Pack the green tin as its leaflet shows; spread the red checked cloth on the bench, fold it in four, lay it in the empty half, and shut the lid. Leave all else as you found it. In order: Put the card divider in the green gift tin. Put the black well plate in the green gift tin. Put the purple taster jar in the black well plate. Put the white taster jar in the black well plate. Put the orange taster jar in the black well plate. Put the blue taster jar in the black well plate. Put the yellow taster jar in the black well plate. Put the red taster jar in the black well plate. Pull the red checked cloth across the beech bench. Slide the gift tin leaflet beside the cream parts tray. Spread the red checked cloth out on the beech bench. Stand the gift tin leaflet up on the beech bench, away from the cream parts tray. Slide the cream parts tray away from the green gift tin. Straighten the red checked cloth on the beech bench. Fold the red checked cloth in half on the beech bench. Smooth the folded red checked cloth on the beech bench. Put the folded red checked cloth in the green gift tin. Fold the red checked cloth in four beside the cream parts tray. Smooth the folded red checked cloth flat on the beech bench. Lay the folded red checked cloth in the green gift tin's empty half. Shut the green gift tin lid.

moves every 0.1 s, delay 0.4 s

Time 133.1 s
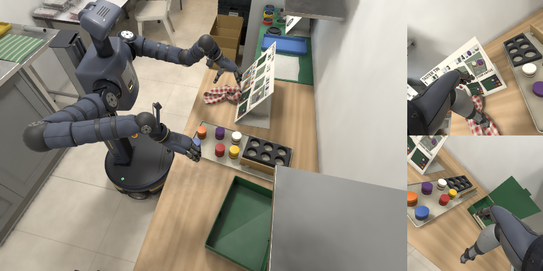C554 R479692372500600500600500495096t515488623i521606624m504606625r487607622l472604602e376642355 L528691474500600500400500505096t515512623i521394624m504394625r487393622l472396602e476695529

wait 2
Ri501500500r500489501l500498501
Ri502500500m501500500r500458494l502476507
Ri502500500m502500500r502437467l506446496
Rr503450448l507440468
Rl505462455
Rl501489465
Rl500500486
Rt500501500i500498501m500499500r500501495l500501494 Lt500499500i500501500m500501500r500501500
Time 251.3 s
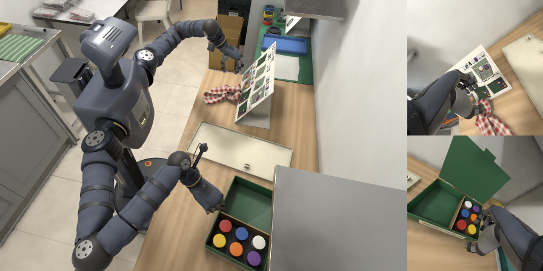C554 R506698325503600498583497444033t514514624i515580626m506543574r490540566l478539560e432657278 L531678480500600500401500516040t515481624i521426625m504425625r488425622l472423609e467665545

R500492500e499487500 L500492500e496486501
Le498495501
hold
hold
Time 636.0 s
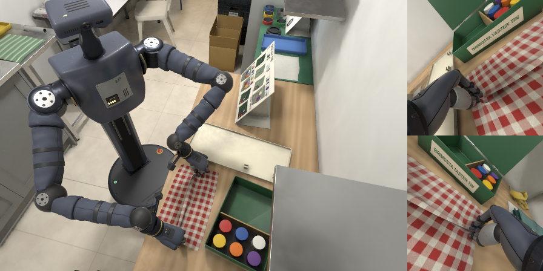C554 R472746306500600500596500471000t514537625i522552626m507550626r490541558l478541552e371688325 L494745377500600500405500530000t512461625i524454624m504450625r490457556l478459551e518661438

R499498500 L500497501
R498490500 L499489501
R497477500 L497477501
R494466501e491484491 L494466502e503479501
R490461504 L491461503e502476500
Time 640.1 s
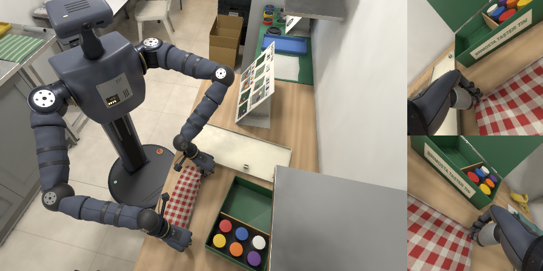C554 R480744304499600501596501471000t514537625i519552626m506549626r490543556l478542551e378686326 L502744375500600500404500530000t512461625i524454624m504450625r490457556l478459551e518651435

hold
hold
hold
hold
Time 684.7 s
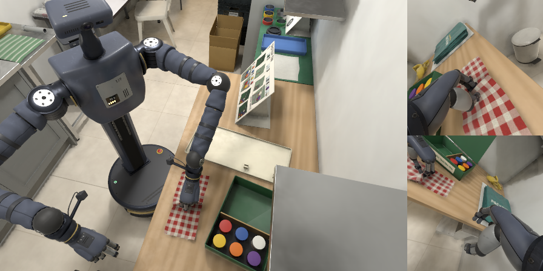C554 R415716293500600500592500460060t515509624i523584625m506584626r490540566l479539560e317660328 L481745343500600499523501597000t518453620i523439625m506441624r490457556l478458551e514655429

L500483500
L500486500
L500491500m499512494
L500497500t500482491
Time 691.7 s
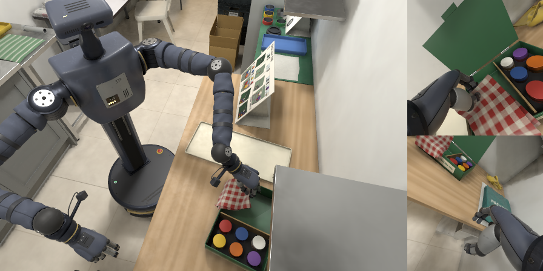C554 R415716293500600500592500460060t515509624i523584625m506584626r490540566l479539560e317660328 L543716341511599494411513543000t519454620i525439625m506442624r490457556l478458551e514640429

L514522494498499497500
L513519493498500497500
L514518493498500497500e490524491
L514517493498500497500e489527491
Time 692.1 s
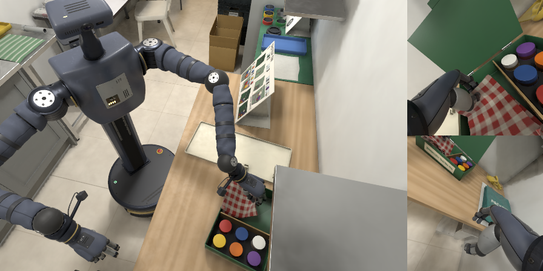C554 R415716293500600500592500460060t515509624i523584625m506584626r490540566l479539560e317660328 L550727337515599493411517543000t519454620i525439625m506442624r490457556l478458551e511650425

L514517494499500497500e485525489
L513515494499500497500
L511512494498500497500
L507507496
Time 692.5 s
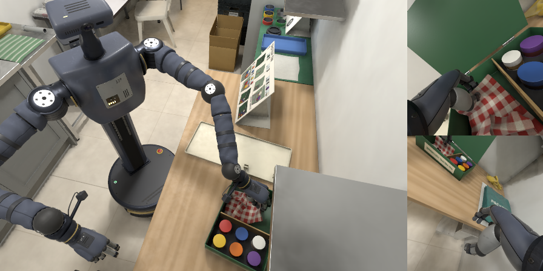C554 R415716293500600500592500460060t515509624i523584625m506584626r490540566l479539560e317660328 L556735334519598491412521543000t519453620i525439625m506442624r490457556l478458551e508659421

hold
hold
L500500501
hold
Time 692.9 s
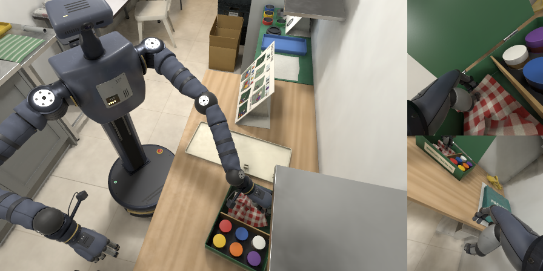C554 R415716293500600500592500460060t515509624i523584625m506584626r490540566l479539560e317660328 L562742331523597489413525542000t519453620i525439625m506442624r490457556l478458551e501669416

hold
L497492502501500501500
L493484503501500502500
L491478505501500502500
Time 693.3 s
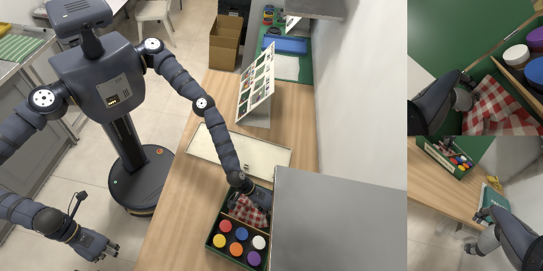C554 R415716293500600500592500460060t515509624i523584625m506584626r490540566l479539560e317660328 L562742331523597488413526542000t519453620i525439625m506442624r490457556l478458551e499671415

L489476506501500503500
L489474506501500503500
L488474506502500503500e512474510
L488474506502500504500
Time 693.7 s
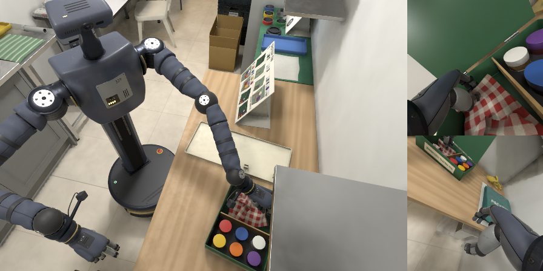C554 R415716293500600500592500460060t515509624i523584625m506584626r490540566l479539560e317660328 L561739332522597489413525542000t519453620i525439625m506442624r490457556l478458551e503667417

L487474506502500504500
L486473507502500503500
L486473507502500503500
L486473507501500503500
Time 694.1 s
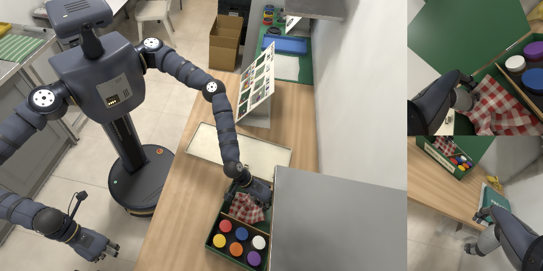C554 R415716293500600500592500460060t515509624i523584625m506584626r490540566l479539560e317660328 L556729334519598491412521543000t519453620i525439625m506442624r490457556l478458551e510656423

L486473508501500503500e505478509
L485472507502500503500
L486473507502500503500
L487477506502500503500
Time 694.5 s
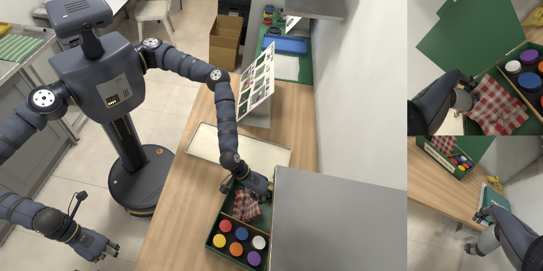C554 R415716293500600500592500460060t515509624i523584625m506584626r490540566l479539560e317660328 L550717337514599493411516543000t519453620i525439625m506442624r490457556l478458551e513647428

L490482505501500503500
L494490503
hold
hold
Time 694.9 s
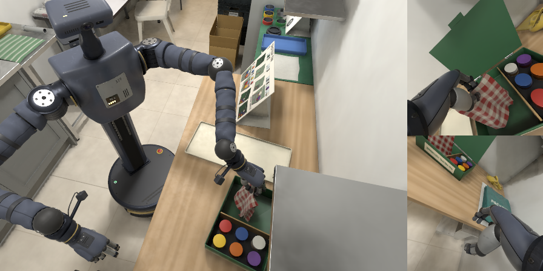C554 R415716293500600500592500460060t515509624i523584625m506584626r490540566l479539560e317660328 L544706340510599495411512543000t519453620i525439625m506442624r490457556l478458551e515638432

hold
L500500500
hold
hold
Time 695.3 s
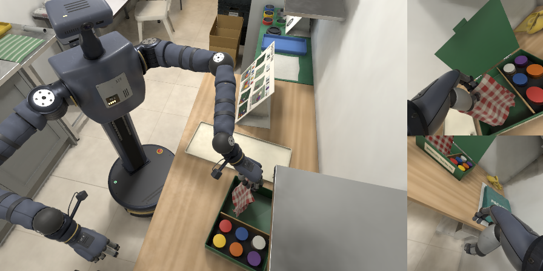C554 R415716293500600500592500460060t515509624i523584625m506584626r490540566l479539560e317660328 L541701342508600496410509543000t519453620i525439625m506442624r490457556l478458551e516636434

hold
hold
hold
hold
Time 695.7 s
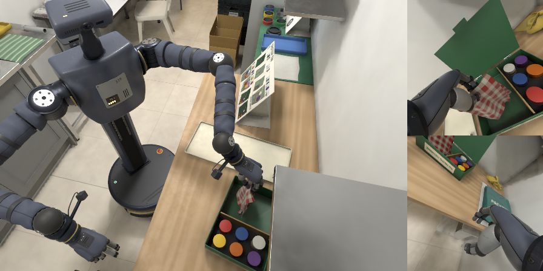C554 R415716293500600500592500460060t515509624i523584625m506584626r490540566l479539560e317660328 L541701341508600496410509543000t519453620i525439625m506442624r490457556l478458551e516636433

hold
hold
hold
hold
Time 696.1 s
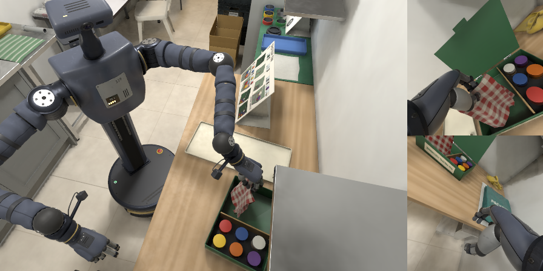C554 R415716293500600500592500460060t515509624i523584625m506584626r490540566l479539560e317660328 L541701341508600496410509543000t519453620i525439625m506442624r490457556l478458551e516636433

hold
hold
hold
hold
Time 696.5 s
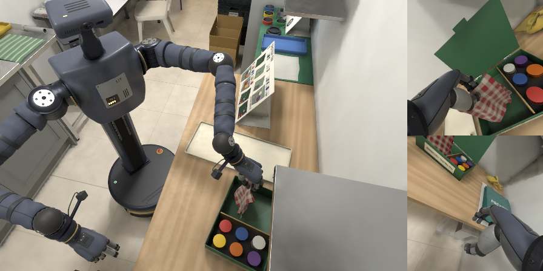C554 R415716293500600500592500460060t515509624i523584625m506584626r490540566l479539560e317660328 L541701341508600496410509543000t519453620i525439625m506442624r490457556l478458551e516636433

hold
hold
hold
hold
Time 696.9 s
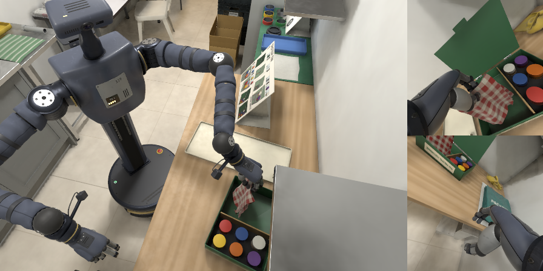C554 R415716293500600500592500460060t515509624i523584625m506584626r490540566l479539560e317660328 L541701341508600496410509543000t519453620i525439625m506442624r490457556l478458551e516636433

hold
hold
hold
hold
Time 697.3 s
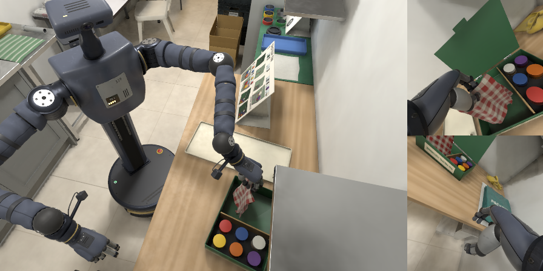C554 R415716293500600500592500460060t515509624i523584625m506584626r490540566l479539560e317660328 L541701341508600496410509543000t519453620i525439625m506442624r490457556l478458551e516636433

hold
hold
hold
hold
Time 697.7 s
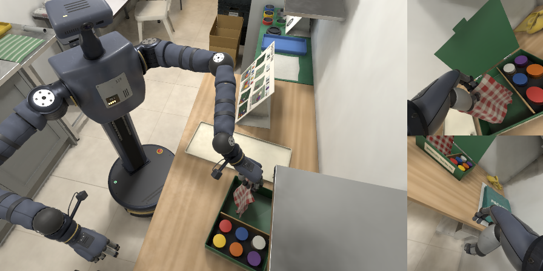C554 R415716293500600500592500460060t515509624i523584625m506584626r490540566l479539560e317660328 L541701341508600496410509543000t519453620i525439625m506442624r490457556l478458551e516636433

hold
hold
hold
hold
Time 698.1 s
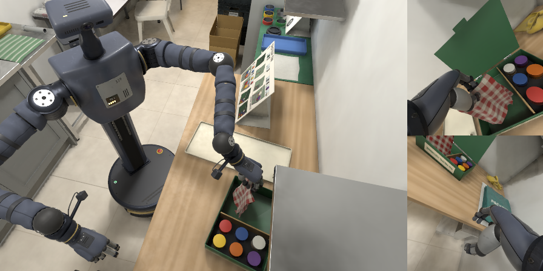C554 R415716293500600500592500460060t515509624i523584625m506584626r490540566l479539560e317660328 L541701341508600496410509543000t519453620i525439625m506442624r490457556l478458551e516636433

hold
L497503502
L494506503
L493509504
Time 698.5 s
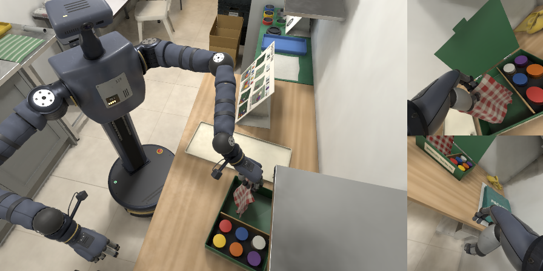C554 R415716293500600500592500460060t515509624i523584625m506584626r490540566l479539560e317660328 L541701341508600496410509543000t519453620i525439625m506442624r490457556l478458551e516636433

L492509504
L491509505
L492509504e500499501
L495510503
